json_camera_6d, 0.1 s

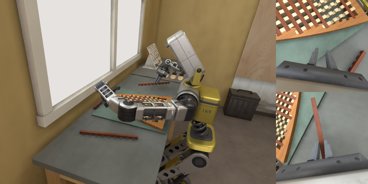R 172 -91 1620, -51 86 11, -37 -33 87, 15. L -133 122 1122, 38 72 59, 44 42 -79, 25. Base. Camera 670, 8 -90 -42
{"right": {"position": [0.172, -0.091, 1.620], "rotation": [-0.777, -0.397, -0.489, -0.375, -0.333, 0.865], "gripper": 0.015}, "left": {"position": [-0.133, 0.122, 1.122], "rotation": [0.815, -0.557, 0.160, 0.442, 0.418, -0.794], "gripper": 0.025}, "base": [0.000, 0.000, 0.000]}

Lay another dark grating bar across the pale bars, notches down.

{"right": {"position": [0.155, -0.069, 1.570], "rotation": [-0.730, -0.357, -0.583, -0.509, -0.287, 0.812], "gripper": 0.000}, "left": {"position": [-0.137, 0.143, 1.074], "rotation": [0.866, -0.497, 0.044, 0.289, 0.427, -0.857], "gripper": 0.025}, "base": [0.000, 0.000, 0.000]}
